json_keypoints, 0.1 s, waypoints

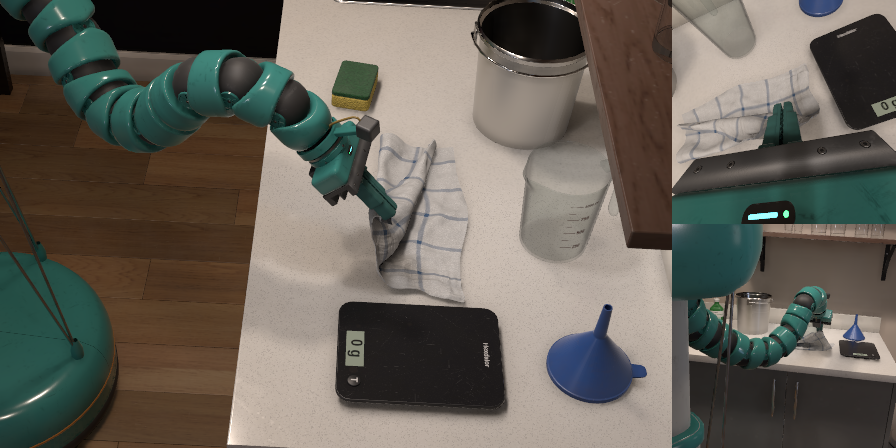R 291 -881 1017, 40 -55 -73, -81 -59 0, 2. Camera -555 -1633 2078, 51 51 -70, 73 -68 4
{"arm": {"points": [242.7, -814.9, 1104.9, 299.7, -874.6, 1017.1, 281.9, -887.4, 1017.1]}}

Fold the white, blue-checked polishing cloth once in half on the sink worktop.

{"arm": {"points": [258.0, -870.9, 1089.1, 319.6, -931.7, 1005.3, 302.6, -945.1, 1005.3]}}
